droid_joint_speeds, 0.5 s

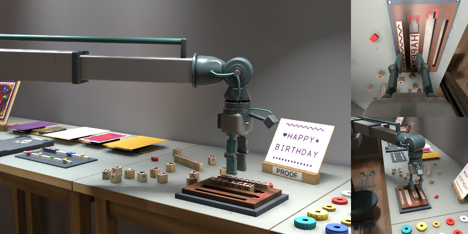R joints 62 88 260 260 0 -89 27, 505 -867 72, 0 0 -100, -100 -1 0, 33. Torso joints 635. Base. Camera -551 -1499 381, 78 61 -15, 61 -79 0

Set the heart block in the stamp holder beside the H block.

[-0.23, 0.00, -0.093, -0.093, 0.00, 0.01, 0.16, 0.66, 0.000, 0.000, 0.000, 0.000]
